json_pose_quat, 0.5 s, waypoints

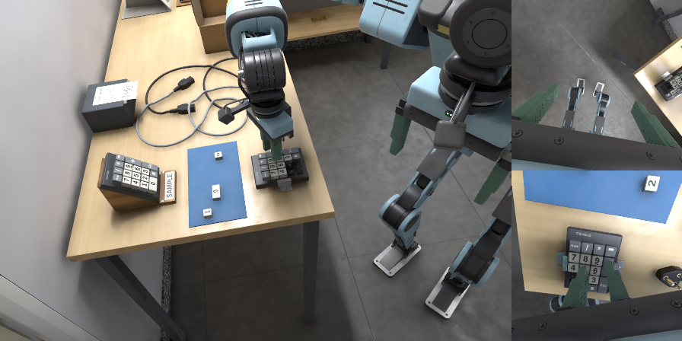R 431 -319 62, 0 0 -100, -23 -97 0, 26. L 432 13 271, 0 0 -100, 0 -100 0, 110. Base. Camera 787 105 663, -37 -52 -77, -73 68 -10
{"right": {"position": [0.431, -0.319, 0.062], "rotation": [0.001, 0.994, -0.113, -0.001], "gripper": 0.026}, "left": {"position": [0.432, 0.013, 0.271], "rotation": [0.000, 1.000, 0.000, 0.001], "gripper": 0.110}, "base": [0.000, 0.000, 0.000]}

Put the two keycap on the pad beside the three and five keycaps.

{"right": {"position": [0.474, -0.394, 0.062], "rotation": [-0.002, 0.951, 0.309, -0.002]}, "left": {"rotation": [0.000, 1.000, 0.000, 0.000]}}
